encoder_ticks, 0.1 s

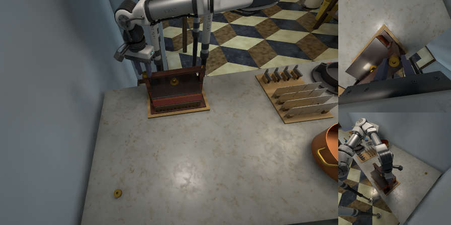R joints -33 109 83 139 72 81 -76, 480 -199 197, 0 0 -100, -49 -87 0, 36. Torso joints 667. Base. Camera 990 -103 623, -56 -2 -83, 9 99 -9
1677,3283,2988,3624,2869,2969,1179,36,667,0,0,2048

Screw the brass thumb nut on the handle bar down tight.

1676,3279,2987,3625,2871,2972,843,36,668,0,0,2048
